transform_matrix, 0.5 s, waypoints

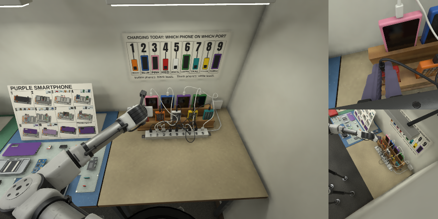R 844 81 157, 78 0 -63, 0 -100 0, 8. Base. Head -3 44. Camera 252 -4 725, 72 -3 -69, -5 -100 0
matrix: 0.627 -0.001 0.779 0.844 0.000 -1.000 -0.002 0.081 0.779 0.001 -0.627 0.157; gripper: 0.008
base: 0.000 0.000 0.000
head: -0.047 0.767

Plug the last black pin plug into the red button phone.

matrix: 0.628 0.003 0.778 0.843 0.001 -1.000 0.003 0.081 0.778 -0.001 -0.628 0.147; gripper: 0.000
